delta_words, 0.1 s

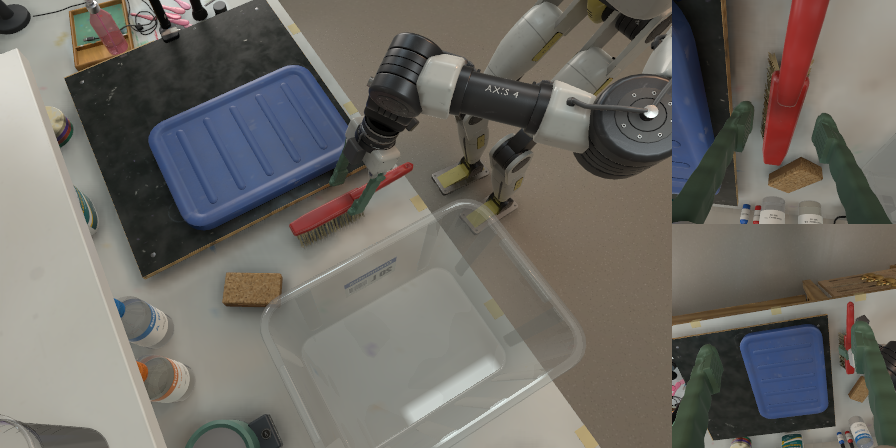R 112 396 697, 0 100 0, 49 0 -87, 124. L -5 784 412, -31 93 -18, 49 -1 -87, 58. Camera 839, -3 91 40, 100 4 0

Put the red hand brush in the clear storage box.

R near 1 L left 4 down 25 near 2 tipaway 0 close 40
